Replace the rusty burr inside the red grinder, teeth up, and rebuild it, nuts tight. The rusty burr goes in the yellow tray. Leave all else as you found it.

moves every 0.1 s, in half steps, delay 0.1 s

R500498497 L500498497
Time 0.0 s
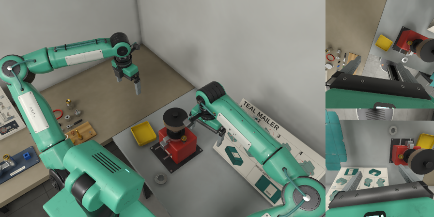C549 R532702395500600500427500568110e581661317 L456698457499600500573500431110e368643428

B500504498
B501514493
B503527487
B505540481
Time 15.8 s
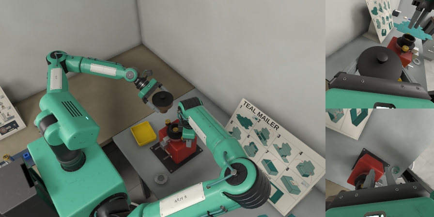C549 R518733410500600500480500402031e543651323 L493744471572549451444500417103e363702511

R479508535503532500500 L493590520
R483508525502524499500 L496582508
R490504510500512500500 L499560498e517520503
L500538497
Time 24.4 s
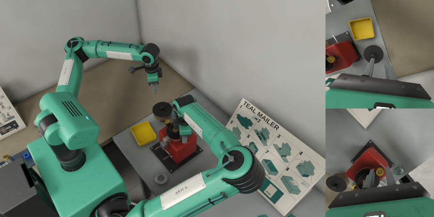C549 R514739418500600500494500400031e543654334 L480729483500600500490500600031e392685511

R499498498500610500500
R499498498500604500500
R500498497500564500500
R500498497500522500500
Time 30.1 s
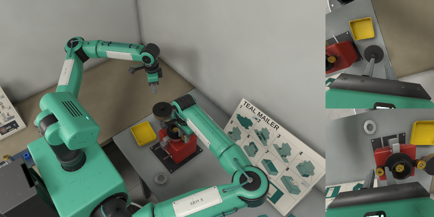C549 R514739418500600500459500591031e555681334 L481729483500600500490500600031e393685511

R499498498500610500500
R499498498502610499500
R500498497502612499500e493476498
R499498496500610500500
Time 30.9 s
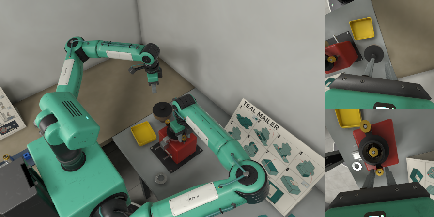C549 R514739418500600500591500542031e552672334 L481729483500600500490500600031e393685511

R499498496502612499500e487472502
R500500497500610500500
R500498497500610500500
R499498498500610500500e484468505
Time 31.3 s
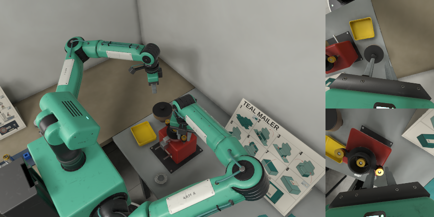C549 R514739418500600500588500453031e549664334 L480729483500600500490500600031e393685511

R498498497499610498500
R498498497499610498500
R500498497500610500500
R500498497500610500500
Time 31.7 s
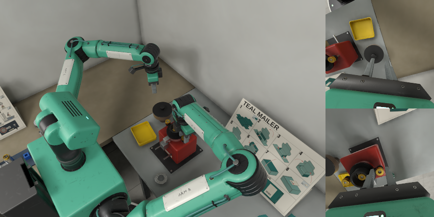C549 R514739418500600500525500403031e545657334 L480729483500600500490500600031e393685511

R500498497500610500500e473462507
R499498498500610500500
R499498498499610498500
R499498496499602498500
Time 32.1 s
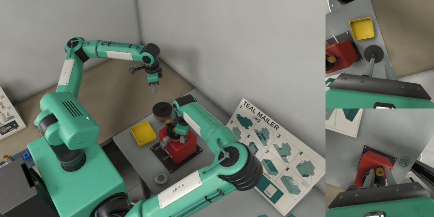C549 R514739418500600500445500416031e539648335 L480729483500600500490500600031e393685511

R499498496502564499500
R500498497502522499500
R500498497500504500500
R500498497500500500469
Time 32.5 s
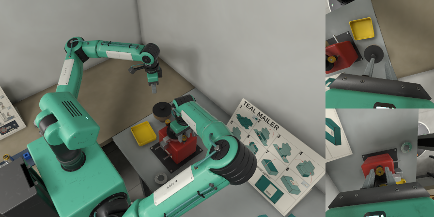C549 R514739418500600500417500444031e536645336 L480729483500600500490500600031e393685511

hold
hold
hold
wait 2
R500498497500454500500
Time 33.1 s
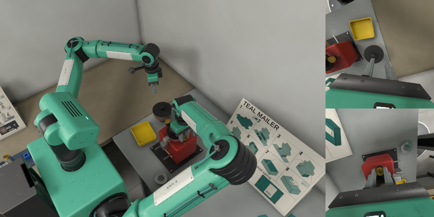C549 R514739418500600500418500443022e536645336 L480729483500600500490500600031e393685511

R500498497500408500500
R500498497501390502500
R499498498501390502500
R499498498500390500500e524538499
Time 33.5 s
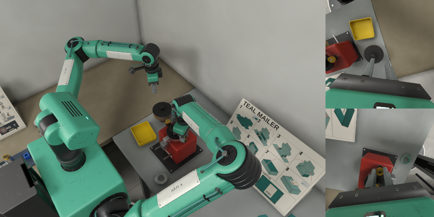C549 R514739418500600500468500405021e543653334 L481729483500600500490500600031e393685511

R499498498500390500500
R499498498500390500500
R500498497500390500500
R500498497500390500500e518534501
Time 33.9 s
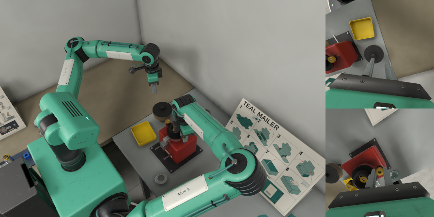C549 R514739418500600500539500408021e546659334 L481729483500600500490500600031e393685511

R500498497500388500500
R499498498500390500500
R499498498500390500500e512532503
R499498498500390500500
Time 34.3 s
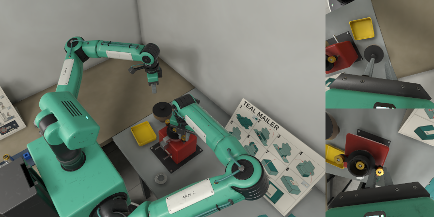C549 R514738418500600500597500476021e551668334 L481729483500600500490500600031e393685511

R500498497500390500500
R500498497500388500500e510528503
R500498497500390500500
R500498497500390500500
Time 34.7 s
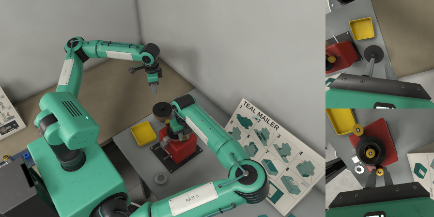C549 R514738418500600500583499556021e553674334 L480729483500600500490500600031e393685511

R500498497500390500500e508528504
R500498497500390500500
R500498497500390500500e505522504
R500498497500388500500
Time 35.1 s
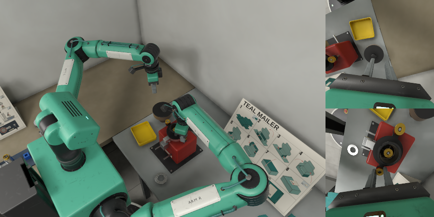C549 R514738418500600501526499596021e554678334 L480729483500600500490500600031e393685511

R499498498500388500500
R499498498500390500500e503520508
R499498498500390500500
R499498498500390500500
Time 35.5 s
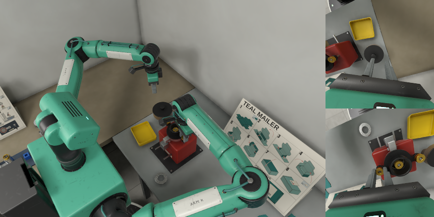C549 R514738418500600501446500584021e556683334 L481729483500600500490500600031e393685511

R499498498500390500500e504518502
R499498498500388500500
R499498498500398500510
R499498498500436500500
